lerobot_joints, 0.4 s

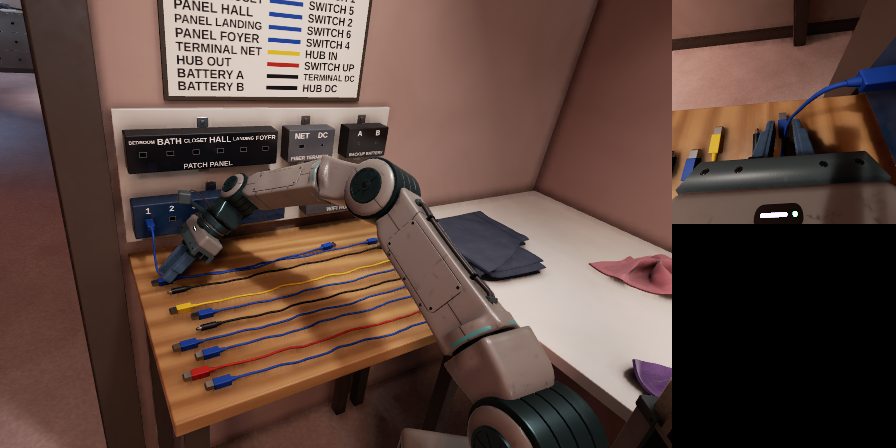R joints 61 62 32 60 20 56 -92, 653 -390 26, 58 41 -70, 57 -82 -1, 24. Torso joints 403. Base. Camera 300 335 555, 2 -89 -45, -99 -8 11
{"j1.pos": 60.9, "j2.pos": 62.4, "j3.pos": 31.9, "j4.pos": 60.1, "j5.pos": 20.4, "j6.pos": 56.2, "j7.pos": -91.9, "grip.pos": 22, "t1.pos": 403.4, "forward.pos": 0.0, "left.pos": 0.0, "turn_left.pos": 0.0}

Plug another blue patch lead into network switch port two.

{"j1.pos": 60.7, "j2.pos": 63.3, "j3.pos": 31.9, "j4.pos": 60.1, "j5.pos": 20.3, "j6.pos": 55.7, "j7.pos": -92.5, "grip.pos": 22, "t1.pos": 403.3, "forward.pos": -0.1, "left.pos": 0.0, "turn_left.pos": 0.0}
